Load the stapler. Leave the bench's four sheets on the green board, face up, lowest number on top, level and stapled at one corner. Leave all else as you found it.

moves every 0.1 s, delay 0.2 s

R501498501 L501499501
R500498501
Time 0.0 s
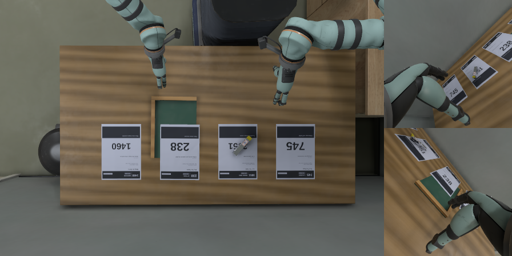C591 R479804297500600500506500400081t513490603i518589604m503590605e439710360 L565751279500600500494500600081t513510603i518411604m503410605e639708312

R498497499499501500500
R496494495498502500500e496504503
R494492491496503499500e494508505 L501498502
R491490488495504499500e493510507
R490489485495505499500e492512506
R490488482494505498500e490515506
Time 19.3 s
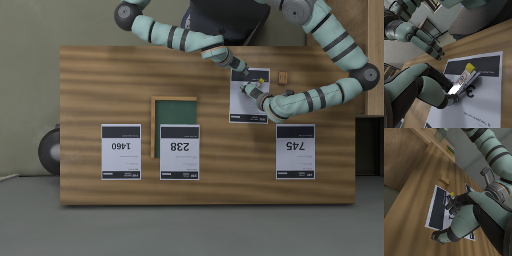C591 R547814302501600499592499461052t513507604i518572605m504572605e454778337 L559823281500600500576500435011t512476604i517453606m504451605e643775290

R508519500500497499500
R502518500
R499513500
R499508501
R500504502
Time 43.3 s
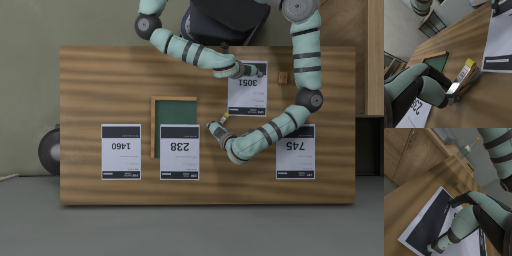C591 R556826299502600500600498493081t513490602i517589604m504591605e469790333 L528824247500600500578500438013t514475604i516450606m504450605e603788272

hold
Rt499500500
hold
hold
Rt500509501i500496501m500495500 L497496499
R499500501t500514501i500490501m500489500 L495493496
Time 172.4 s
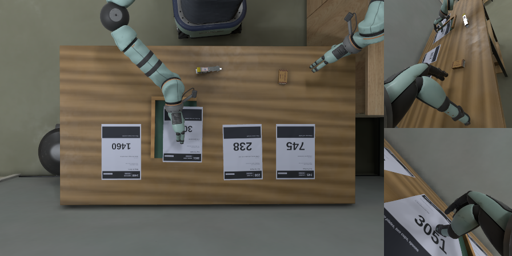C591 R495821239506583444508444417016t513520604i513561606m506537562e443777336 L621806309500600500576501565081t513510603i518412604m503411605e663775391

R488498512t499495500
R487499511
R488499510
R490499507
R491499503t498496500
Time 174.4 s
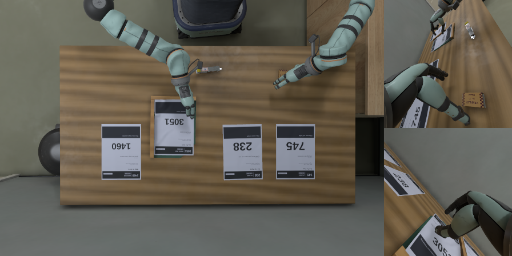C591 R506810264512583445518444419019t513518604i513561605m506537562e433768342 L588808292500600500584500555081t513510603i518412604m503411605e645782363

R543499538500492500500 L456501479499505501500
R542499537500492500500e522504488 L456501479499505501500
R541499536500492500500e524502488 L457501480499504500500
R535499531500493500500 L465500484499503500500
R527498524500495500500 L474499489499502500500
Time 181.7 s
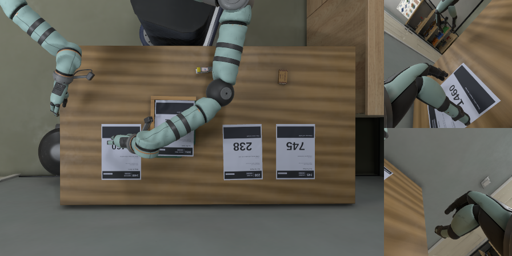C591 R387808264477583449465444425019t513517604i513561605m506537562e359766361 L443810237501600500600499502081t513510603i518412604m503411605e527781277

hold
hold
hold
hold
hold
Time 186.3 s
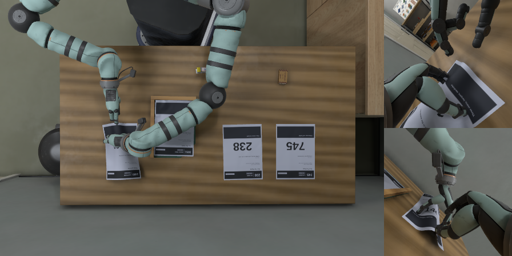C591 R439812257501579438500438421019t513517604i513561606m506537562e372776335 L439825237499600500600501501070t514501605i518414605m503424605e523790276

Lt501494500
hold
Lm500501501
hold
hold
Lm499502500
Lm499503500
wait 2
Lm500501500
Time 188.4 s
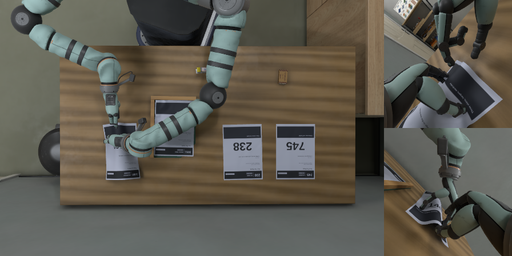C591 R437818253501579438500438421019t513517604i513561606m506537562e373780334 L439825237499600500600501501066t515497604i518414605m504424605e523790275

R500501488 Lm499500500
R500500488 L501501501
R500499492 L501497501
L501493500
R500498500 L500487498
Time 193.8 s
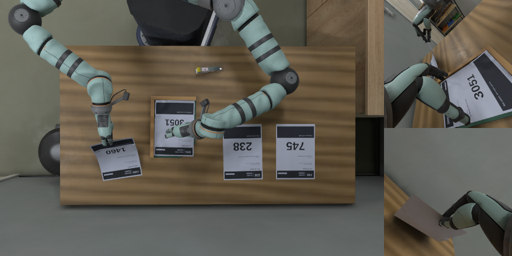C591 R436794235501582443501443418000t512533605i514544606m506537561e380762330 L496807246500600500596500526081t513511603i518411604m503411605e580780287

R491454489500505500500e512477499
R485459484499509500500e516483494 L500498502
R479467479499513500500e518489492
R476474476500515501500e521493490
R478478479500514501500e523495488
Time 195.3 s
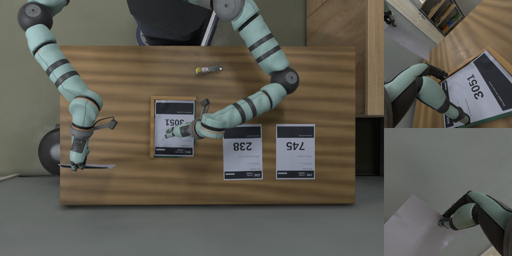C591 R422763219484583447476444420000t513532605i514543606m506537560e394746325 L496806246500600500596500526081t513511603i518411604m503411605e580780287

hold
hold
hold
hold
hold
hold
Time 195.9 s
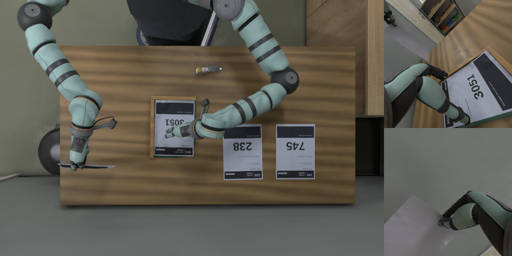C591 R421763219484583447476444420000t513532605i514543606m506537560e394746325 L496806246500600500596500526081t513511603i518411604m503411605e580780287

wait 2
B496502506
B486508520
B474514536
B464519550
B459521558
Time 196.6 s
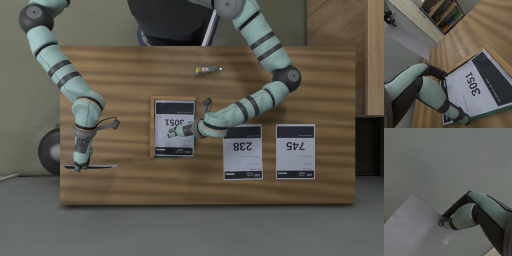C591 R426765219486583447478445420000t513532605i514543606m506537560e398746325 L501807247500600500596500529081t513511603i518411604m503411605e585779291

B459521559
B464519552
B473514538
B485507521
hold
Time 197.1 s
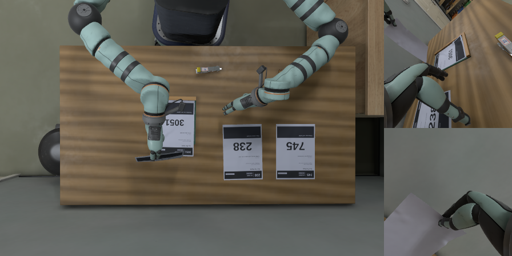C591 R483762228496583444496444417000t513532605i514543606m506537560e430746324 L549806271499600499588501548081t513511603i518411604m503411605e620779329

hold
hold
hold
hold
hold
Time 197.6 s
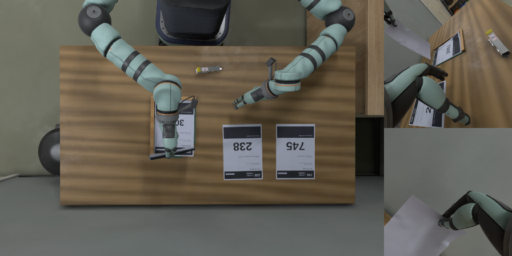C591 R489764229499583445498445417000t513532605i514543606m506537560e436746325 L554807274500600500586500551081t513511603i518411604m503411605e625780336

hold
hold
hold
hold
hold
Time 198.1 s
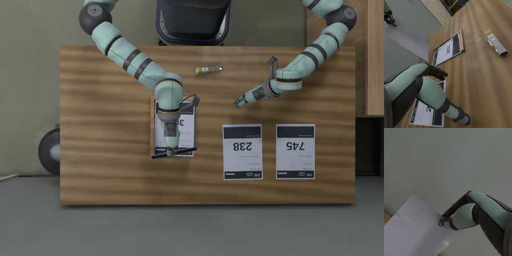C591 R490763230499583444498444417000t513532605i514543606m506537560e436746325 L555806275500600500586500551081t513511603i518411604m503411605e625780337

hold
hold
hold
R503499501500505498500
R508498501499510497500
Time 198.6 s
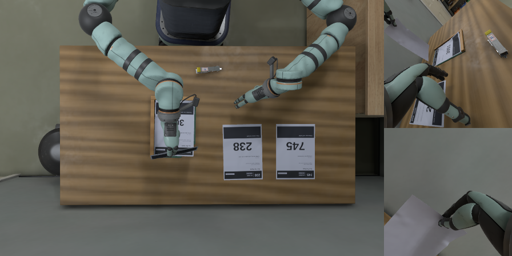C591 R490763230499583444498444417000t513532605i514543606m506537560e436746325 L555806275500600500586500551081t513511603i518411604m503411605e626780337

R510497501499511497500
R510497501499510497500
R505498501499507498500
hold
hold
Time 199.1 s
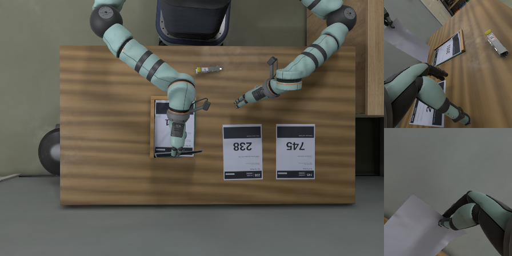C591 R494763229494583444483444419000t513532605i514543606m506537560e445746323 L555806275500600500586500551081t513511603i518411604m503411605e625780337

hold
hold
hold
hold
hold
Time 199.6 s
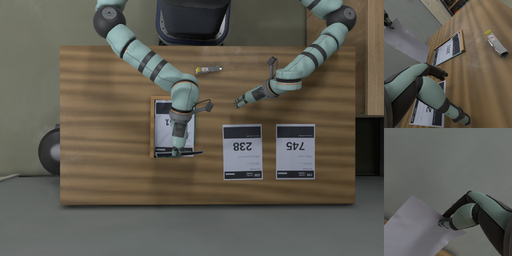C591 R495763229493583444481444419000t513532605i514543606m506537560e446746323 L555806275500600500586500551081t513511603i518411604m503411605e625780337

hold
R499511505
R499524509
R498531512
R498534515e490510498
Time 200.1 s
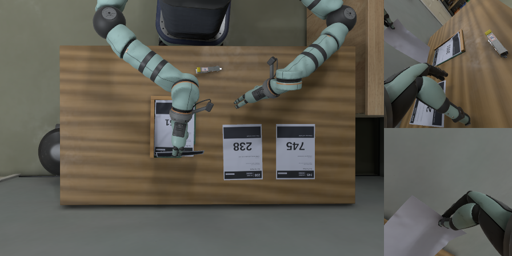C591 R495765230493583444481444420000t513532605i514543606m506537560e445747323 L555806275500600500586500551081t513511603i518411604m503411605e625779337

R499534519
R499533523499500500500
R498532526498500500500
R498532528497500500500
R498531529497500500500
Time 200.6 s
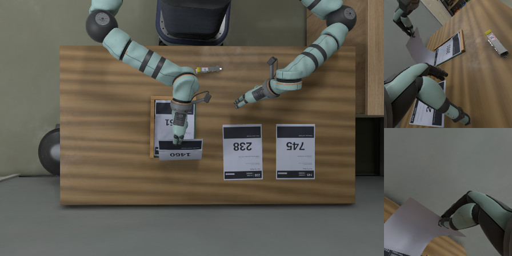C591 R495784238493582443481443420000t513532605i514543606m506537560e438753322 L555806275500600500586500551081t513511603i518411604m503411605e626780337

R498530528497500500500e494515498
R498527524497500500500e497514498
R499525521497500500500e498516498
R499522519496500500500e499517498
R498522518495500500500e500520498
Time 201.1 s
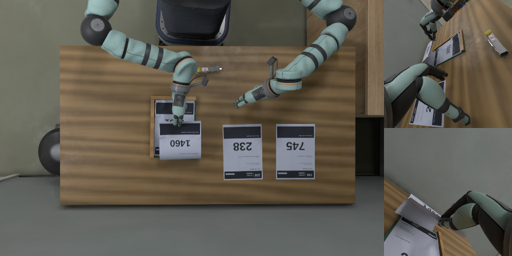C591 R494801253494578438481438424000t513532605i514543606m506537560e433760321 L555806275500600500586500551081t513511603i518411604m503411605e626780337

R499520517495500500500
R499517515496500500500
R499510509e499517499
R499502503499501500500
hold
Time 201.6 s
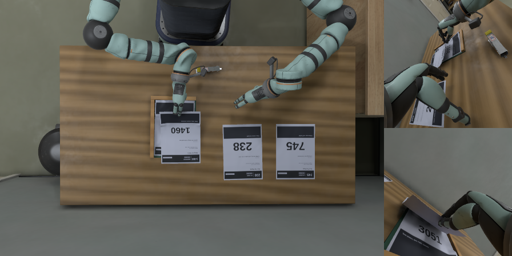C591 R494813261494573431482432429000t513532605i514543606m506537560e432770321 L555806275500600500586500551081t513511603i518411604m503411605e625779337

hold
hold
hold
R499500503t500504499i500497499
R499502504t500497500i499505501m500500501e498509501
R500503504t500489499i498515500m500500502e497513501
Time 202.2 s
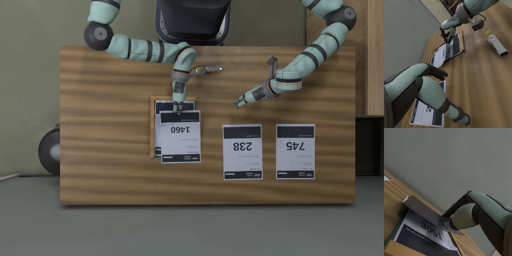C591 R494814262493572431481431430000t513532605i514543606m506537560e432773321 L555806275500600500586500551081t513511603i518411604m503411605e625780337

R499502505t500487499i498518500e497513501
R499501511i499514499e495516502
R500497516500499500500e493516503
R500490517504495502500e489499503
R499484515509491503500
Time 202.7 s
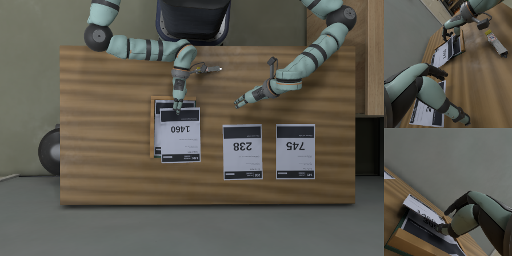C591 R494816266493572431481431430016t512520605i513559606m506537562e430779321 L555806275500600500586500551081t513511603i518411604m503411605e625780337

R500481510512490504500t500499500
R500481506511490504500
R500487503507493503500
hold
hold
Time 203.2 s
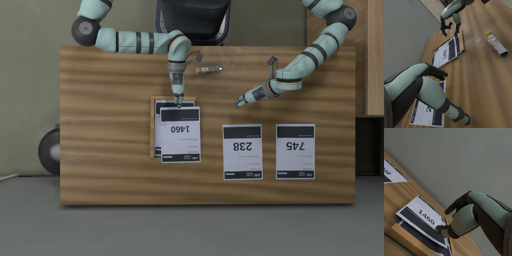C591 R494808271499582443498443418018t512518605i513561605m506537562e423771324 L555806275500600500586501551081t513511603i518411604m503411605e625780337

hold
R499500488
R499503475500501499500e508500497
R499506464500502499500e511501496
R499506457499503500500e515504495
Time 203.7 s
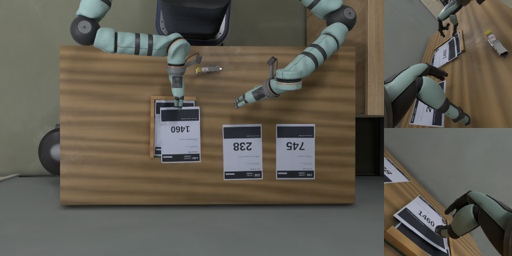C591 R494809267498583444498444417018t512518605i513561605m506537562e422769324 L555806275500600500586500551081t513511603i518411604m503411605e625780337

R498506454e518506494
R498507455500502500500e520507493
R499508459500502499500e521509494
R499509466499502499500e520510495
R498512481
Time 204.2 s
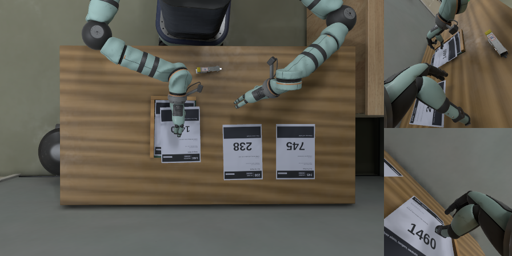C591 R494814243496583445494445417018t512518605i513561605m506537562e431771321 L555807275500600500586500551081t513511603i518411604m503411605e625780337

R499516494
R499512499
R499507501
hold
hold
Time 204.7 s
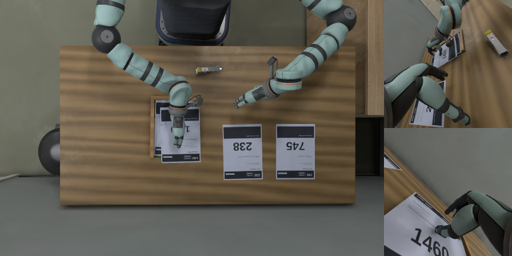C591 R494821235496583444493444417018t512518605i513561605m506537562e436776319 L555806275500600500586500551081t513511603i518411604m503411605e626780337

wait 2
R499498502
R497498503
R495498507t501499500
R493498511
R491498512t500499500
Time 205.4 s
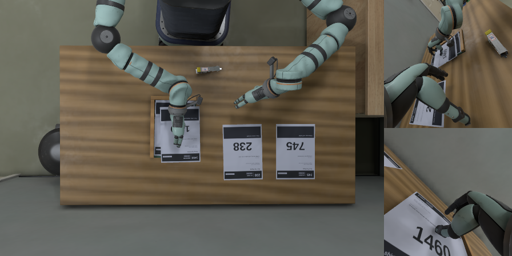C591 R493821236496583444493444417018t513519604i513561605m506537562e436777320 L555806275500600500586500551081t513511603i518411604m503411605e625780337

R491498512
R491498510e492497502
R492498507
R493498505
R495498503
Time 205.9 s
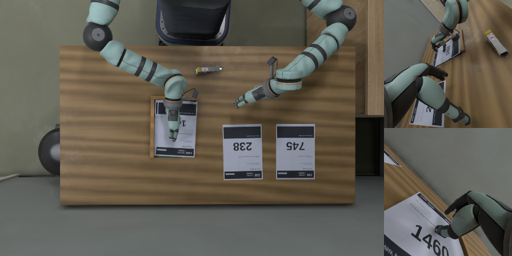C591 R489821242496583444493444418018t513518604i513561605m506537562e430776321 L555806275500600500586500551081t513511603i518411604m503411605e626780337

R497495501
R499492502
R499484507
R500476514500499500500
R500478529500498500500e487486505
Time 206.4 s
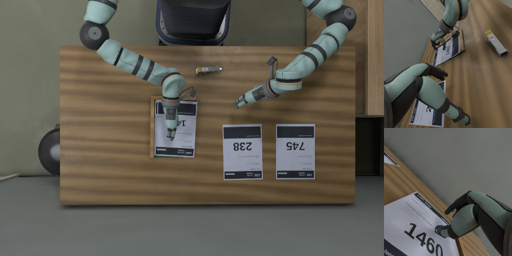C591 R487819243496583444493444417018t513518604i513561605m506537562e428775322 L555806275500600500586500551081t513511603i518411604m503411605e626780337

R501484545500497500500e483489507
R502487552500497500500e483493508
R502488552500497500500e486495507
R502490545501497500500e489496505
R501493535501497500500e492498504
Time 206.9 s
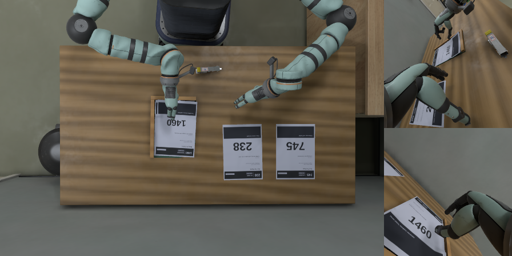C591 R488809263498582443497443418018t513518604i513561605m506537562e420769325 L555806275500600500586501551081t513511603i518411604m503411605e626780337

R501496519e497499502
R500498507
hold
hold
hold
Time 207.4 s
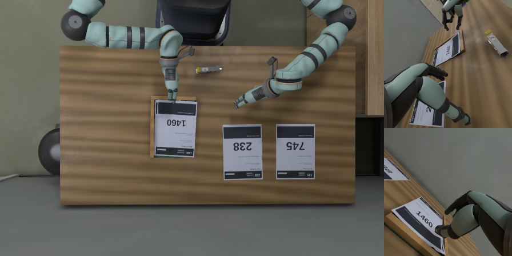C591 R489807275500583444500444417018t513518604i513561605m506537562e416767327 L555806275500600500586500551081t513511603i518411604m503411605e625779337

hold
R501502488500501500500
R502506473500503500500
R503509461500504500500e515506492
R504510455500503500500e521506490
R504511456499503500500e522508491
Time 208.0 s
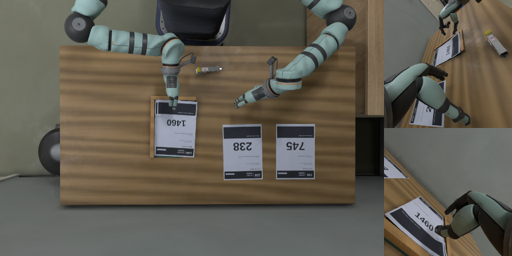C591 R490810267498583445498445417018t513518604i513561605m506537562e418769326 L555806275500600500586500551081t513511603i518411604m503411605e625779337

R503512462499503500500e522511492
R501515477499502500500e516512494
R500518491
R500514498
R499507500
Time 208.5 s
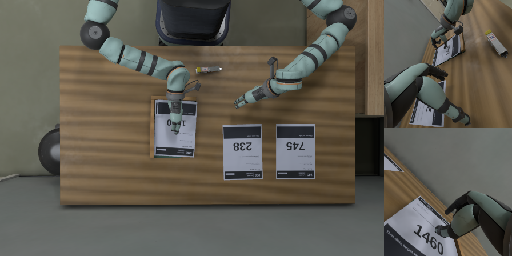C591 R492818248495583445494444417018t513518604i513561605m506537562e428773321 L555807275500600500586500551081t513511603i518411604m503411605e625780337

R499503501
hold
hold
R499499501
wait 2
R497498501
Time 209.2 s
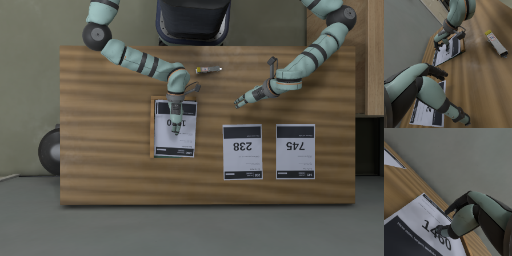C591 R492821247496583444494444417018t513519604i513561605m506537562e429776321 L555806275500600500586500551081t513511603i518411604m503411605e626780337

R494498502
R494498502
R495497502
R497496502
R498493502
R499485504
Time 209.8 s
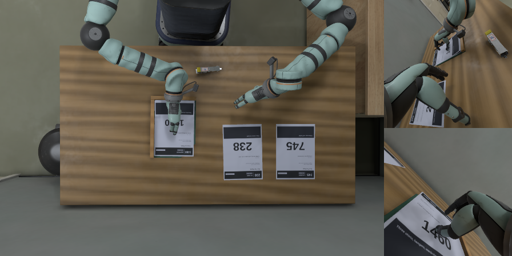C591 R490821247495583444494444417018t513518604i513561605m506537562e427776322 L555806275500600500586500551081t513511603i518411604m503411605e626780337

R499478508e497487502
R499479522500499500500e491486504
R499483537500497500500e485490506
R498485545500496500500e482493507
R498486547500496500500e483494508
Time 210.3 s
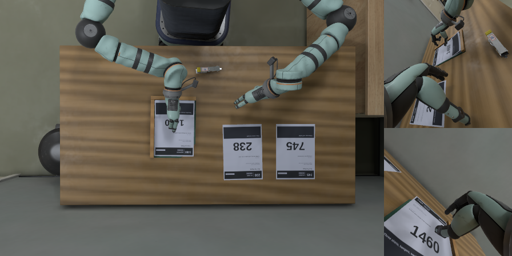C591 R489813252496583444494444417018t513518604i513561605m506537562e425771323 L555806275500600500586501551081t513511603i518411604m503411605e625779337

R499489541501497500500e488495506
R499492531501498500500e493496504
R499495518
hold
hold
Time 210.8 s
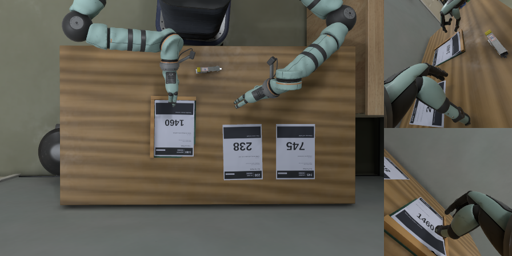C591 R489807274500583444499444417018t513518604i513561605m506537562e417767326 L555806275500600500586500551081t513511603i518411604m503411605e625780337

R500499501
hold
hold
hold
R500498501
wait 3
R514500502 L487500493500507500500
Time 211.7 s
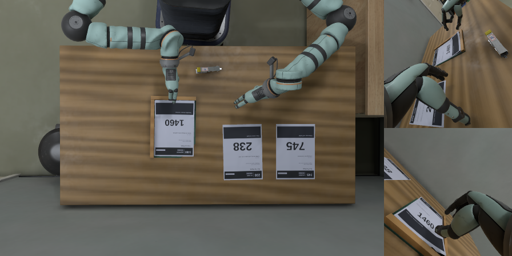C591 R489807275500583444500444417018t513518604i513561605m506537562e416767327 L555806275500600500586500551081t513511603i518411604m503411605e625780337

R530501502500502500500 L475501484500514500500
R542503501500503500500e545510483 L466503476500519500500
R549503502500503500500e552509484 L460503472499523500500
R552502504499503500500e555510488 L457502471499525500500
R551502504499502499500e554510493 L458503473499524500500
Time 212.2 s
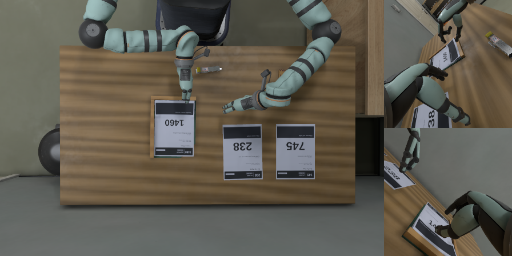C591 R504808275498583445497445417018t513518604i513561605m506537562e428770322 L544808267499600501596500530081t513511603i518411604m503411605e615783327

R542501504499502499500e545507498 L463501478499520500500
R531501504 L472501484499515500500
R517499503500500500500 L484499492499508500500
R505498502500500500500
hold
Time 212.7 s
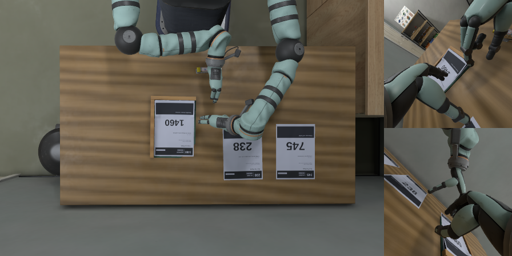C591 R526810276496583444494444417018t513518604i513561605m506537562e455775318 L525810254499600501600501493081t513511603i518411604m503411605e585782311

hold
L500499502499500500500 B500501500
B501506501
B504517503
L502498501 B507529505
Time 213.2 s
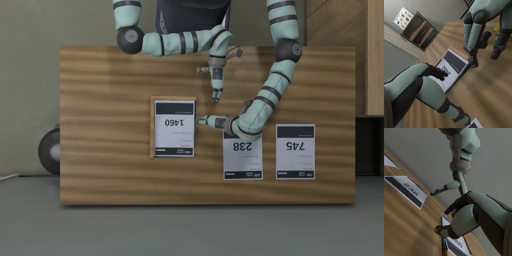C591 R527810276496583444493444417018t513518604i513561605m506537562e457775318 L525810254500600500600500492081t513511603i518411604m503411605e583782311

B509540507
B511549509
B513556510
B514560511
B514561511
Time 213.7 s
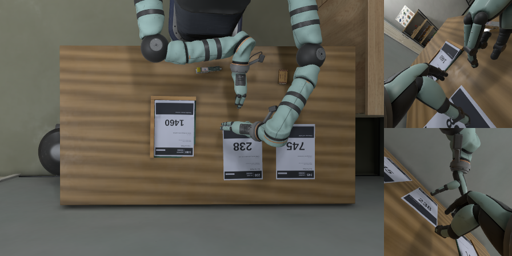C591 R551810270497583444496444417018t513518604i513561605m506537562e476775312 L549810248500600500600500495081t513511603i518411604m503411605e602782307

B514561511
B513557510
B511551509
L497498502 B510543508
B508534506
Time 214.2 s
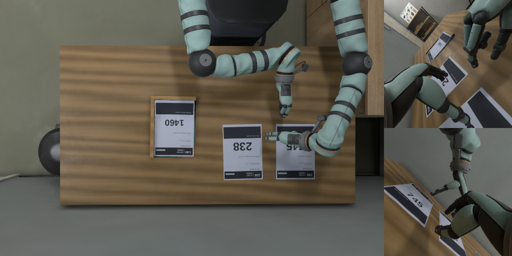C591 R589810262499583444499444417018t513518604i513561605m506537562e512775301 L589810240499600500600501499081t513511603i518411604m503411605e639782301

R496498501 B505523504
B502510502
hold
hold
hold
